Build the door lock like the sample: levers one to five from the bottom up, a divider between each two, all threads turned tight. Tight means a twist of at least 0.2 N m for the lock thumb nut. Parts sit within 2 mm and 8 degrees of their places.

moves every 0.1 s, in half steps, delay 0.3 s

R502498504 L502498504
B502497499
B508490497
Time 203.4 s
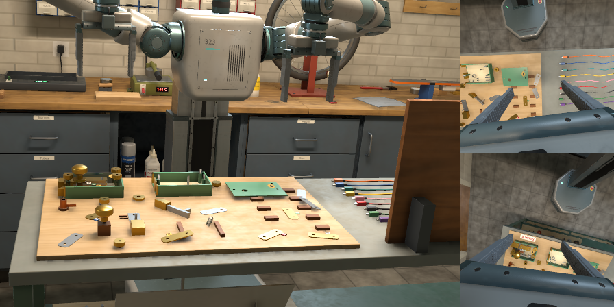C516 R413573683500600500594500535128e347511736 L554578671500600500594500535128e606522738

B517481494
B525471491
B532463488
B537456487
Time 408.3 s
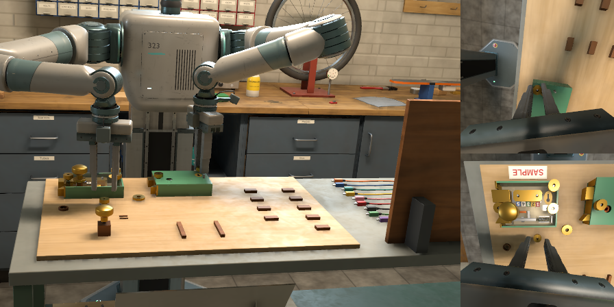C516 R426632616500600500600500509037e343563632 L485632666500600500535500406022e563532664

hold
hold
L502500501500502500500
hold
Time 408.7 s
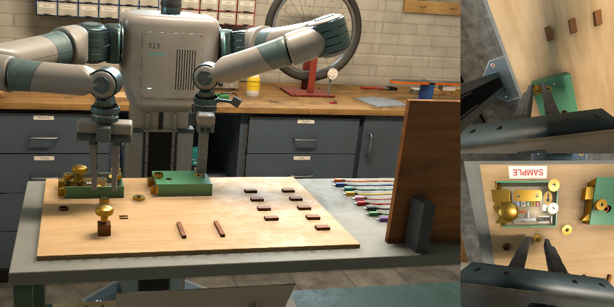C516 R427632616500600500600500509037e343563632 L485632666500600500509500400022e562531664

hold
hold
hold
L500500503500478500510
L500500503500452500509
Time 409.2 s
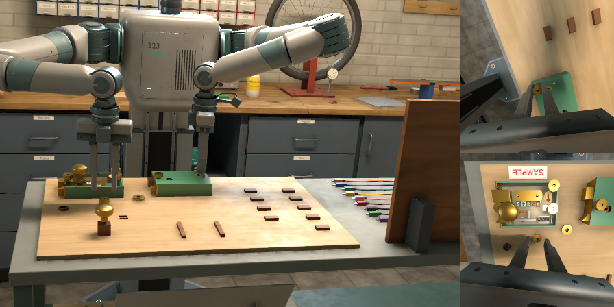C516 R426632616500600500600500509037e343563632 L485632666500600500508500400022e562531664

L500498503499414502500e504506501
L500498503499384502500
L499498504500366500500e503504500
L499498504500358500500
L500498503500354500500
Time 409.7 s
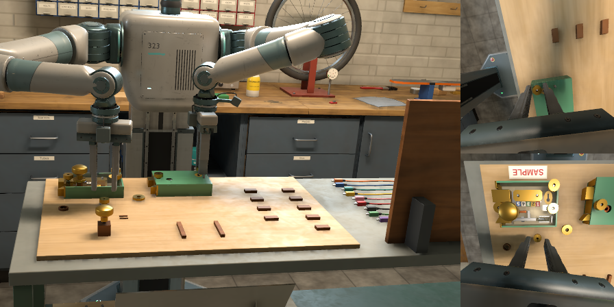C516 R427632616500600500600500509037e343563632 L485632666500600500537500407031e563532664

L499498502500354500500e501510498
L500500503500352500500
L500500503500354500500e501506498
L500500503499354502500
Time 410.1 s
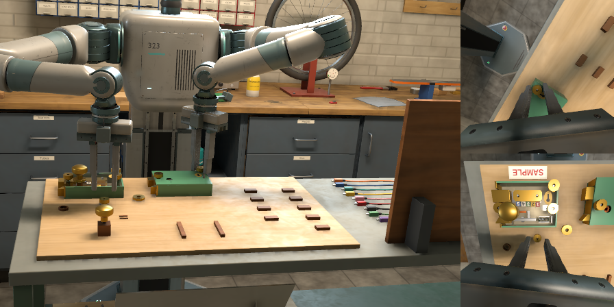C516 R426632616500600500600500509037e343563632 L485632666500600500591500459031e563533664

L500498500499354502500e504504501
L500498500499352502500
L502498501502352501500e506508502
L500500503502352501500
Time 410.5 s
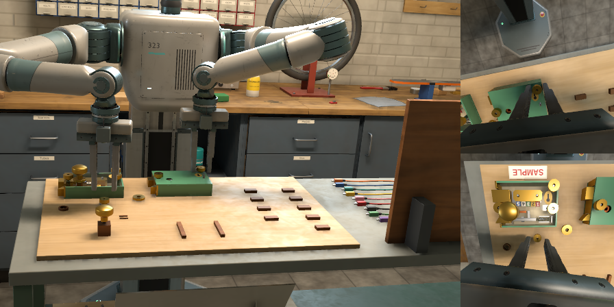C516 R426632616500600500600500509037e343563632 L484632666500600500592500538031e563534664

L500498503500354500500e503508500
L500498503500354500500
L502498501500354500500e504506501
L502500501499354502500
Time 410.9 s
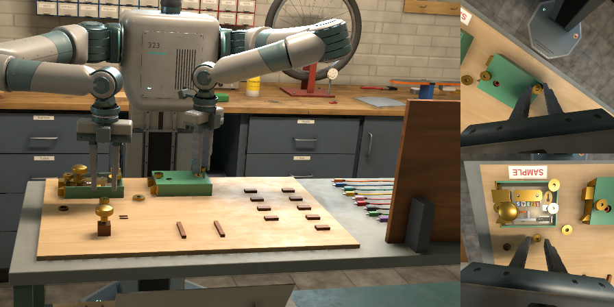C516 R426632616500600500600500509037e343563632 L484632666500600500536500593031e564535664

L502498501499354502500
L502498501499354502500e503506503
L502498501500352500500
L502500501500352500500
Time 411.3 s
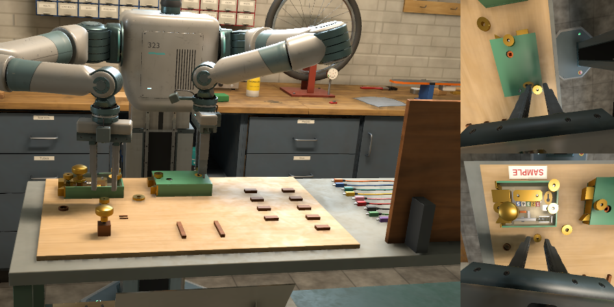C516 R426632616500600500600500509037e343563632 L484632666500600500457500590031e564536664

L500498503500352500500e503508500
L502498504500354500500
L502498504500354500500
L503500503500354500500e504512501
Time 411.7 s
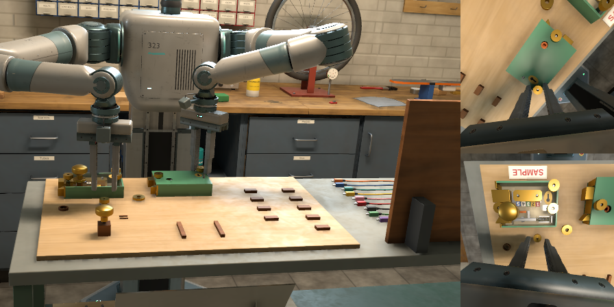C516 R426632616500600500600500509037e343563632 L484632666500600500405500531031e565538664

L502500501500358500500
L502500501500376500500
L500498503500404500482e507506501
L500498503500460500500
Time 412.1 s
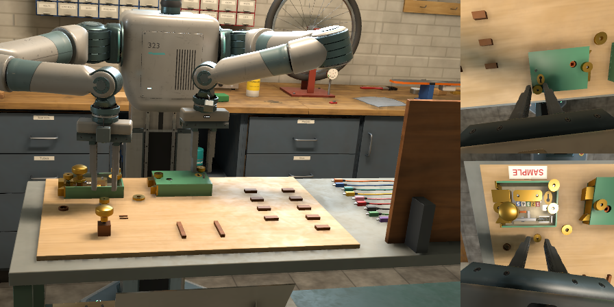C516 R427632616500600500600500509037e343563632 L485632666500600500412500453031e565539664

L500498503500516500500
L500498503500572500500e497494500
L500498503500610500500
L500498503500634500500e497490500
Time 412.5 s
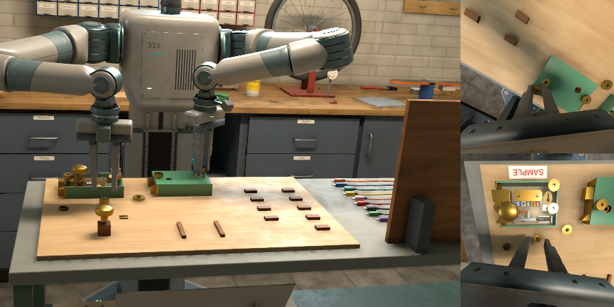C516 R427632616500600500600500509037e343563632 L485632666500600500443500418022e566540664

L500498503500642500500
L500498503500646500500e497490500
L502498504500646500500
L502498504500648500500e497490500
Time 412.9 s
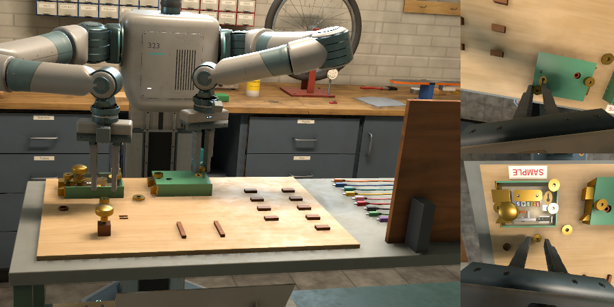C516 R426632616500600500600500509037e343563632 L484632666500600500404500472022e565538664

L502498504500648500500
L502498504500648500500
L503498505500646500500e499492502
L503498505500646500500
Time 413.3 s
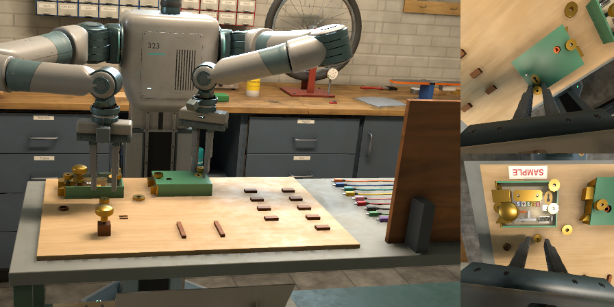C516 R426632616500600500600500509037e343563632 L484632666500600500409500542022e564537664

L505498504500646500500e496490502
L505498504500646500500
L505498504498646499500e502490501
L505498504498648499500
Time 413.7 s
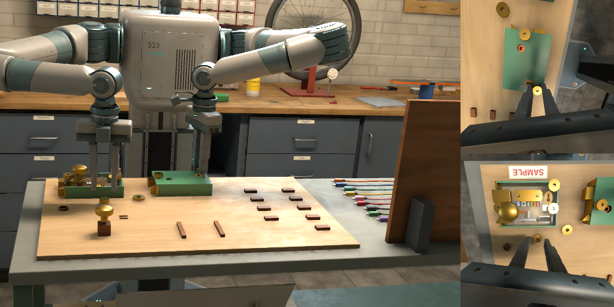C516 R426632616500600500600500509037e343563632 L484632666500600500467500595022e564536664

L506498502498648499500e499490502
L506498502498648499500
L504498501498646499500e502490501
L504498501500646500500
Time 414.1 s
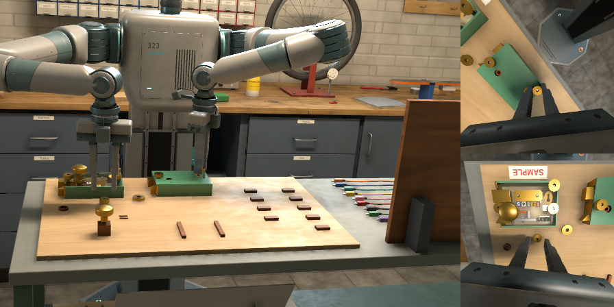C516 R426632616500600500600500509037e343563632 L484632666500600500555500584022e563535664

L504498501500646500500e499492502
L504498501500646500500
L504498501498646499500e502490501
L503498500498648499500
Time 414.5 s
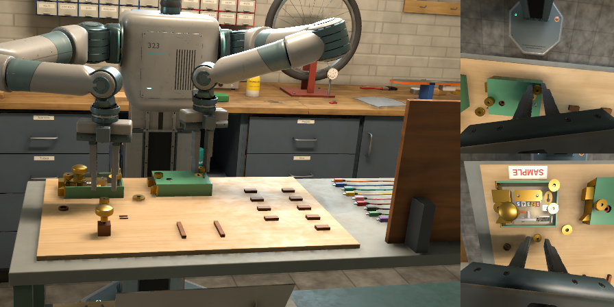C516 R426632616500600500600500509037e343563632 L484632666500600500598500518022e563533664

L503500500498648499500e500492500
L503500500500648500500
L503500500500644500500e502492501
L503500500499624502500
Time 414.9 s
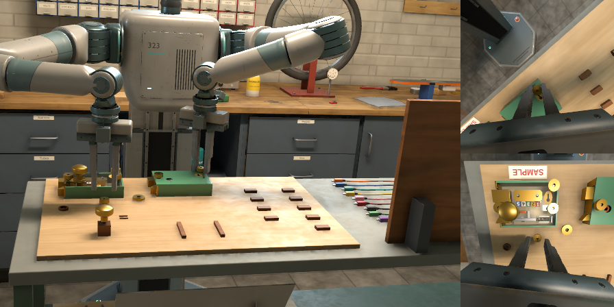C516 R426632616500600500600500509037e343563632 L485632666500600500586500450022e563532664

L502498501499598502500
L502498501499562502500
hold
hold
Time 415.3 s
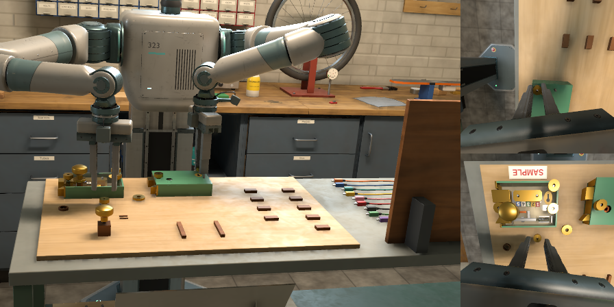C516 R426632616500600500600500509037e343563632 L485632666500600500528500404022e563531664

hold
hold
hold
L502498501500478500510
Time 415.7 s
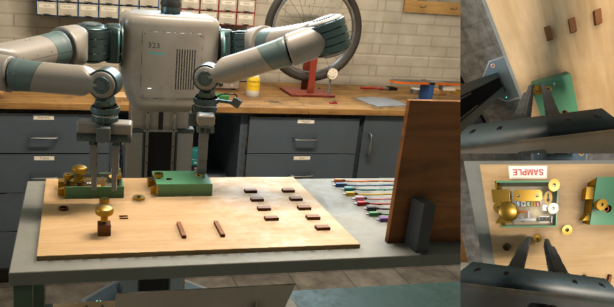C516 R426632616500600500600500509037e343563632 L485632666500600500509500400022e563531664

L500498503500452500509e500500500
L500500503500414500500
L500500503500386500500e500502500
L500500503500366500500
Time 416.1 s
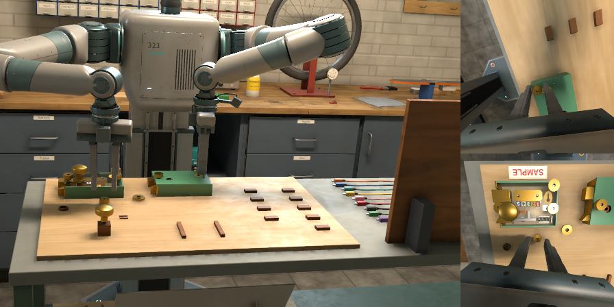C516 R427632616500600500600500509037e343563632 L485632666500600500518500402032e563531664

L500498503500358500500
L500498503500354500500e503508500
L500498503500354500500
L499498502500354500500
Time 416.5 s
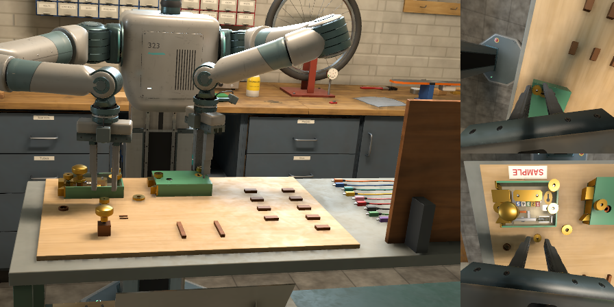C516 R426632616500600500600500509037e343563632 L485632666500600500581500442031e563532664

L497498503499354502500e503510500
L499498502499352502500
L500498503500352500500e503506500
L500500503500352500500
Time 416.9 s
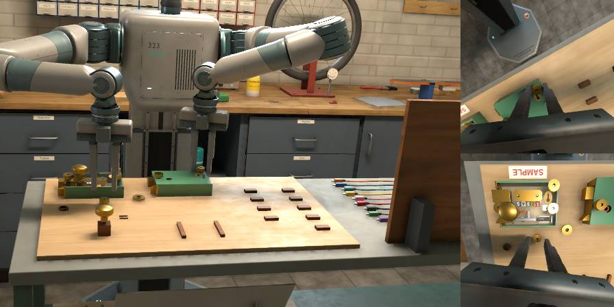C516 R426632616500600500600500509037e343563632 L484632666500600500600500509031e563533664

L500500503500354500500
L500500503500354500500e503510500
L502498501499354502500
L502498501499354502500e506506502
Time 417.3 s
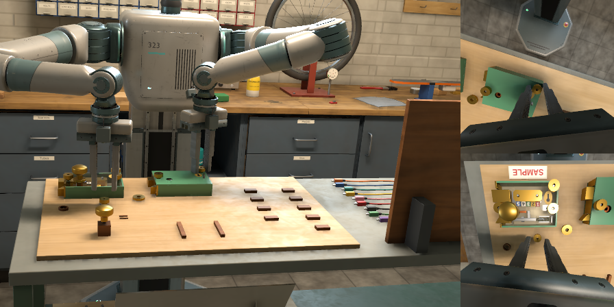C516 R426632616500600500600500509037e343563632 L484632666500600500554500584031e563535664

L502498501499354502500
L502498501500354500500e507508501
L502498501500352500500
L502498501500352500500e504508501
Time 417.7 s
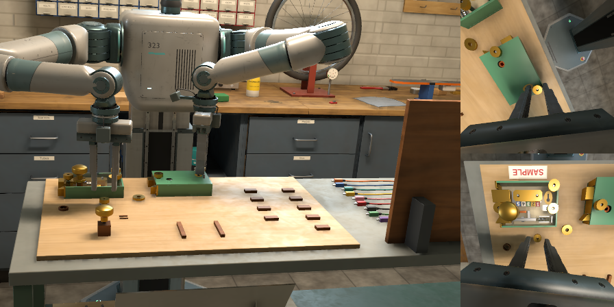C516 R427632616500600500600500509037e343563632 L484632666500600500486500599031e564536664

L502500501499352502500
L502500501499354502500e506508502
L502500504499354502500
L502498504500354500500e503508500
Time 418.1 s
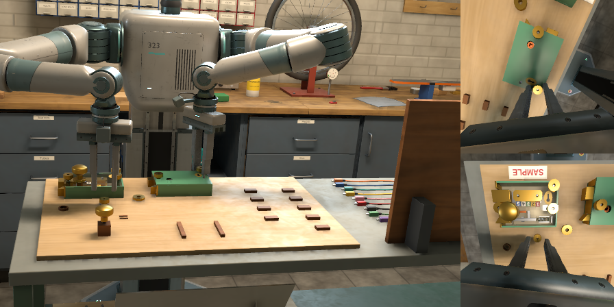C516 R426632616500600500600500509037e343563632 L485632666500600500413500549031e564537664

L502498504500354500500
L502498501500354500500e503508500
L502500501500356500500
L502498501500376500500
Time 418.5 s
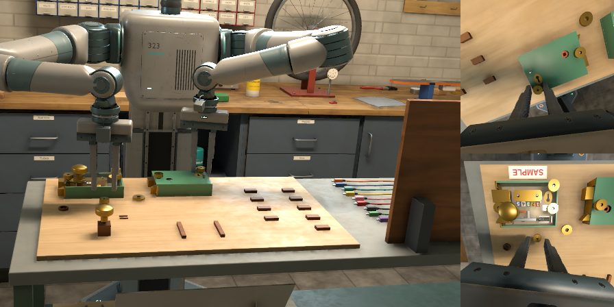C516 R427632616500600500600500509037e343563632 L485632666500600500402500481031e565539664

L500498503500404500482e507506501
L500498503500460500500
L500500503500514500500
L500500503500572500500e504496501
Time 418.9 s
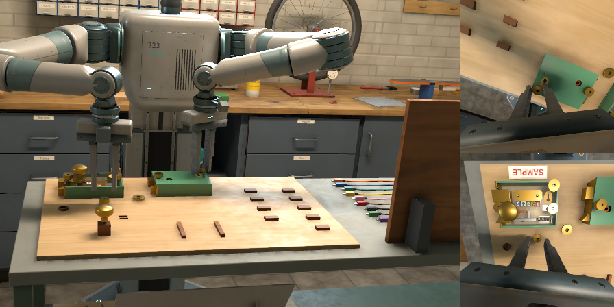C516 R427632616500600500600500509037e343563632 L485632666500600500438500422030e566540664

L500500503500610500500
L500500503500632500500e497490500
L500500503500640500500
L502500504500642500500
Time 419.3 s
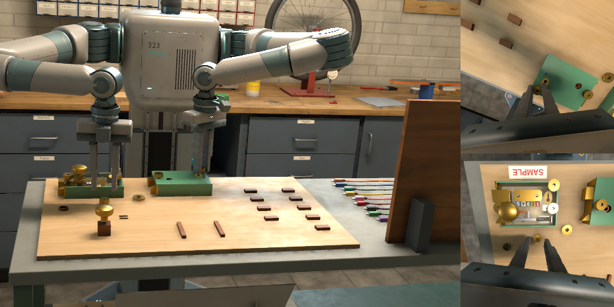C516 R426632616500600500600500509037e343563632 L485632666500600500416500445022e565540664

L502500504500644500500e502492501
L502500504500644500500
L502500504500646500500
L503500505500646500500e499490502
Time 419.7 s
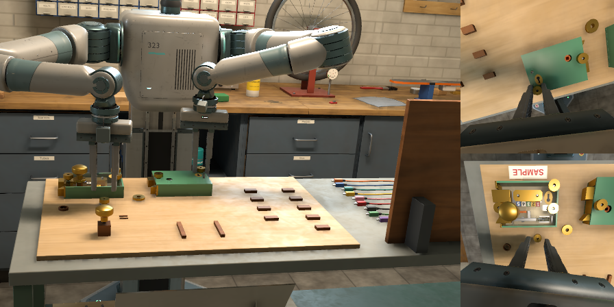C516 R426632616500600500600500509037e343563632 L484632665500600500401500510022e565538664

L503500505500644500500
L503500505500644500500
L505500504498644499500e497494500
L505500504498644499500
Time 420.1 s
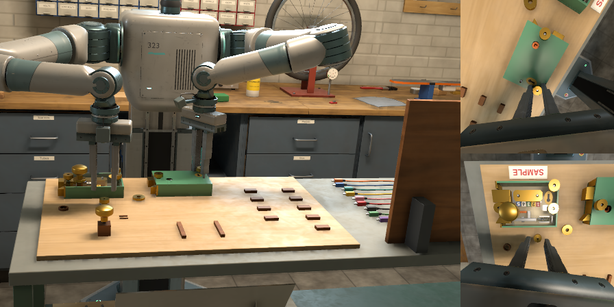C516 R426632616500600500600500509037e343563632 L484632666500600500438500579022e564537664

L505500504498644499500e497490500
L506500502498644499500
L506500502498646499500
L506500502498646499500e494492501
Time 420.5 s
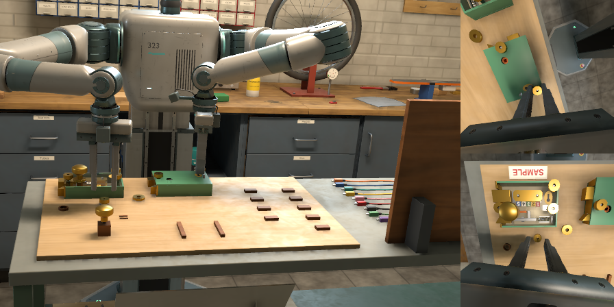C516 R426632616500600500600500509037e343563632 L484632666499600500523500597022e564536664

L506500502498644499500
L507500501498644499500
L506500499498644499500e497492500
L506500499498644499500
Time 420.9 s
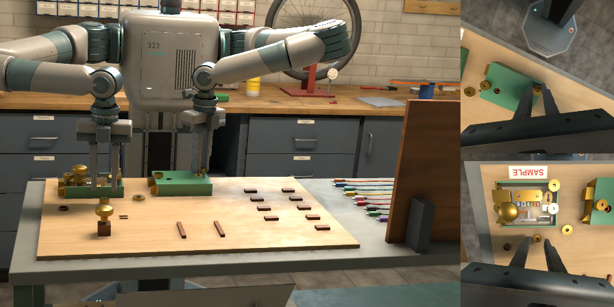C516 R426632616500600500600500509037e343563632 L484632666499600500580501560022e563534664

L506500499498644499500e497490500
L504500498498644499500
L504500498497642500500e496490502
L503500500497624500500
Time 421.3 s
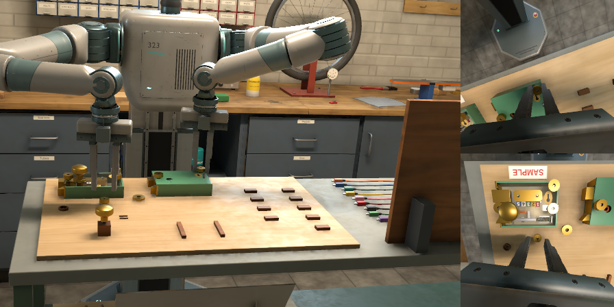C516 R426632616500600500600500509037e343563632 L484633667500600501599501485022e563533664

L503500500497598500500
L503500500498564499500
hold
hold
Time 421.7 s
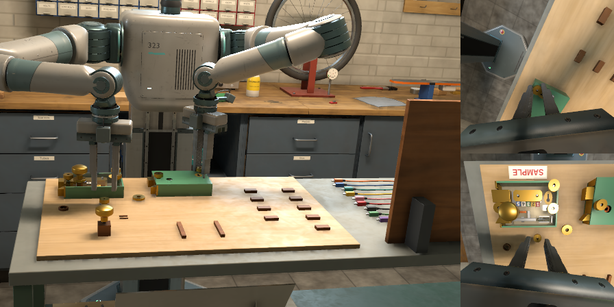C516 R426632616500600500600500509037e343563632 L485633666499600500562500422023e563532664

hold
hold
hold
R502510501 L502500501500500500510
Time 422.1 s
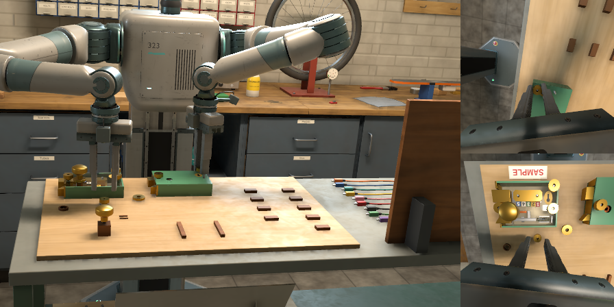C516 R426632616500600500600500509037e343563632 L485633666500600500554500416023e562531664

R502522501 L502500501500500500509
R503538503
R502544504 L500496503
R502540504 L500484503
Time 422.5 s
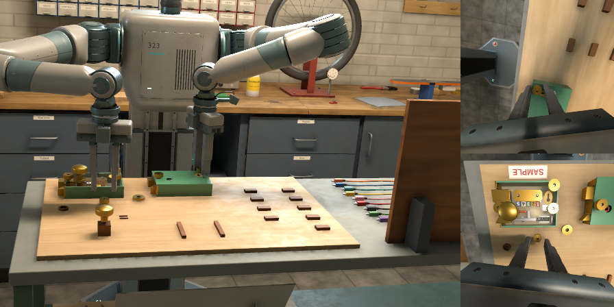C516 R427634616500600500600500509037e343564632 L485633666500600500554500416032e562531664

R500530503 L501470498
L503460474499488502500
R500506503499500502477 L503458443499476502500
L504466400500456500500e501482506
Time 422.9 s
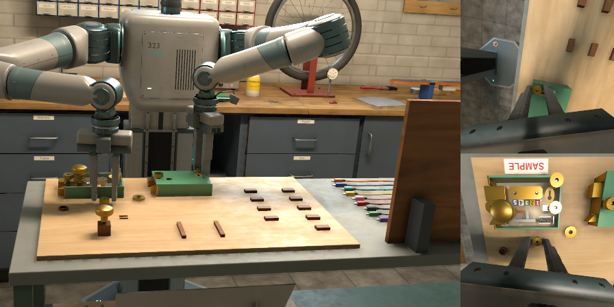C516 R427640616500600500600500509037e343568633 L485631666500600500554500416032e563530665

L505480367500438500511e488494496
R502496501 L507490346500422500500e482504488
L507494336498414499500e472514480
L509496334498408499500e462518474
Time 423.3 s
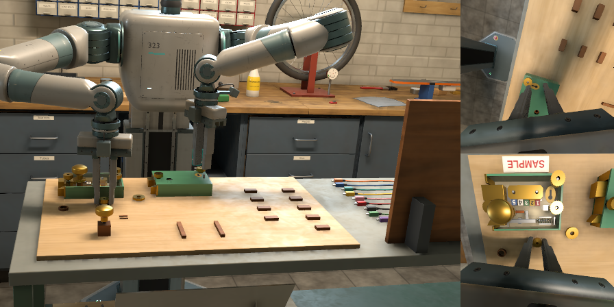C516 R427641616500600500600500509024e344568632 L485626653500600500569500428040e563527666

R500496503 L509498334497406500500e453522469
R500488503500498500500 L507498336497406500500e442522466
R502474504500496500500 L508500339497408500500
R512450510500486500500 L507502349497418500500
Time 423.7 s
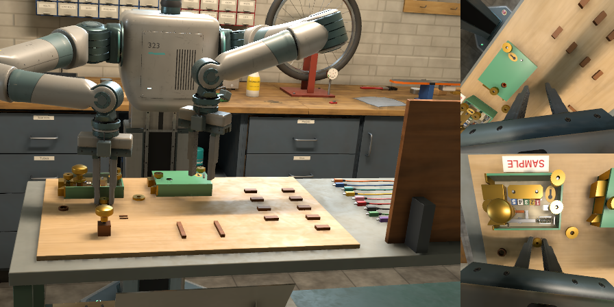C516 R427641616500600500600500509024e344568632 L486625626500600501595500469043e558529662

R527428517500474500500 L505508364497432500500
R556418535500456500500 L504516390497448500500
R586420552502442501500 L504522416497462500500
R611436570502428501500 L504526447497474500500
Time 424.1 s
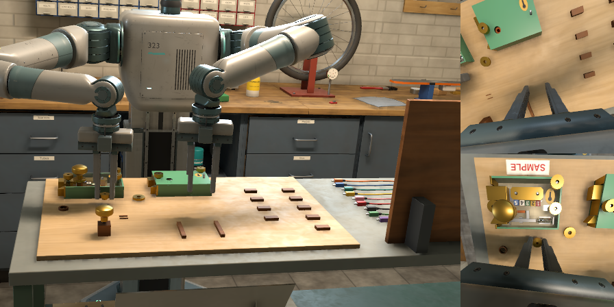C516 R428635617500600499599500515024e344565632 L487626601500600501599500516043e548534657

R624454575502418501500e626474453 L504524470497484500500
R629470579500412500500e635484458
R632482582500410500500e641486463
R631492583501410498500
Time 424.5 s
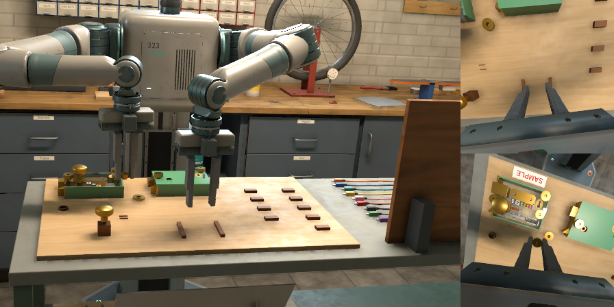C516 R443624626500600500587501549024e359560625 L488630590499600501594500533043e541539653

R632494582501410498500 L500500503498500499500
R631496580501414498500
R627498578500422500500 L500498503
R614502572500434500500
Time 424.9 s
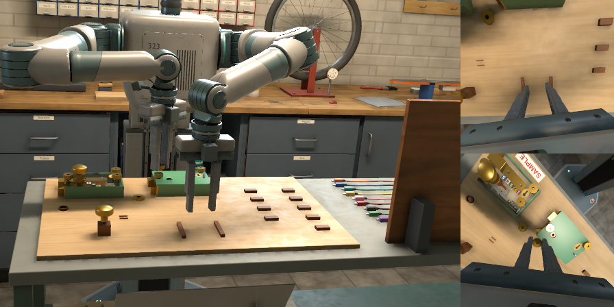C516 R464622638499600500553500585024e382558620 L488631589499600500594500534043e541540653

R600508564500446500500
R578516550501458498500
R556524535500470497500
R534526522
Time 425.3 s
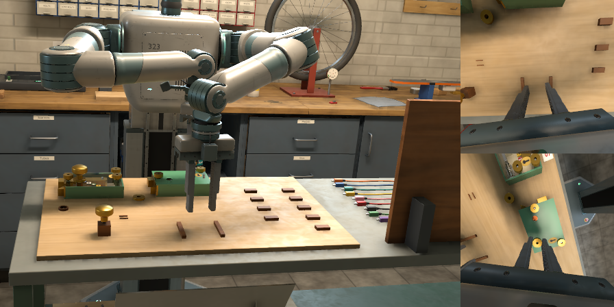C516 R483622650499600500516500599024e405558620 L488631589500600500594500534043e541540653

R517522511
R503514505
hold
R499502502
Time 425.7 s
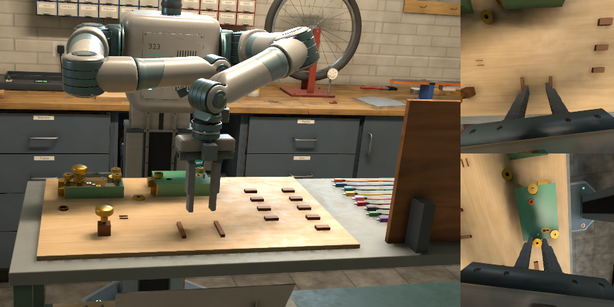C516 R490626654500600500503500600024e413561621 L488631589500600500594500534043e541540653

hold
hold
R497498503
R493500502
R489500501
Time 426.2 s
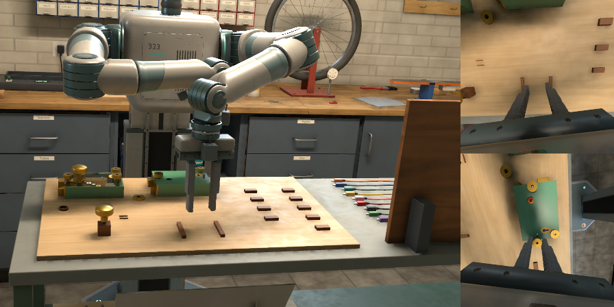C516 R491627654500600500503500600024e413562621 L488631589500600500594500534043e541540653

R486502501
R486502501
R486502501
R489504501
R493506502
